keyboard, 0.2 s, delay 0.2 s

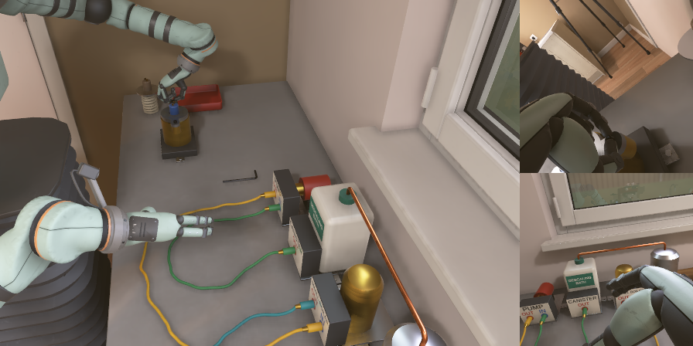R -126 506 503, 21 62 76, 97 -2 -25, 81, tips 13 -10 103, 18 89 104, 3 90 105. L -245 639 1105, 1 100 0, 90 0 44, 0, tips 15 -30 90, 17 -48 91, 6 -38 53. Base. Camera 751, 1 63 78, 100 -1 0

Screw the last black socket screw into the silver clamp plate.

L> z5 thumb 1 2 0 index -1 -2 0
